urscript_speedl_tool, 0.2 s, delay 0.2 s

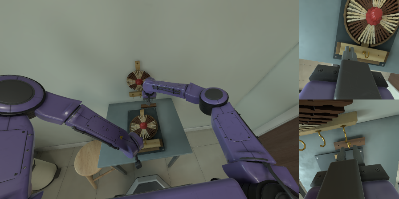R -6 582 526, -3 97 25, 99 0 14, 26. L -85 601 209, -6 93 35, 99 0 16, 3. Base. Camera 1461, 0 73 68, 100 0 0

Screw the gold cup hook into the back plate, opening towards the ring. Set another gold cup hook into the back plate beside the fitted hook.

speedl(in_tool([0.000, 0.000, 0.000, 0.00, 0.00, 0.00]), a=5) # right
rq_move(185) # right
speedl(in_tool([0.000, 0.001, 0.001, -0.08, 0.01, 0.18]), a=5) # left
rq_move(255) # left
set_base([0.000, 0.000, 0.00])
